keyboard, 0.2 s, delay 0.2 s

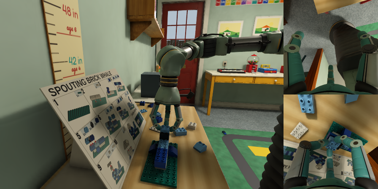R 88 258 494, -3 100 -8, -26 -9 -96, 24, tips 0 -15 143, 20 7 145, -21 8 145. L 328 9 242, 0 100 0, -11 0 99, 142, tips 0 82 147, 71 -41 147, -71 -41 147. Base. Camera 334, 0 27 96, 100 0 0

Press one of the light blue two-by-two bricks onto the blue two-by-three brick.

R> f2 x15
